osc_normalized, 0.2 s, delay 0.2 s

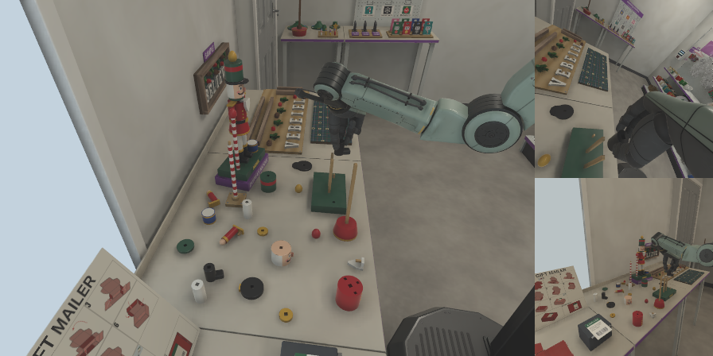R 561 -236 211, 1 0 -100, -46 -89 0, 20, tips 20 36 148, 31 75 150, 9 75 149, -14 52 68. Base. Camera 581 653 739, 18 -77 -61, -98 -21 -3

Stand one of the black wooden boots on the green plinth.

[0.043, -0.030, 0.002, -0.027, -0.005, -0.119, 0.92, 0.000, 0.000, 0.000, 0.000, 0.000, 0.000, 0.000, 0.000, 0.000, 0.000, 0.000, 0.000, 0.000, 0.000, 0.000]
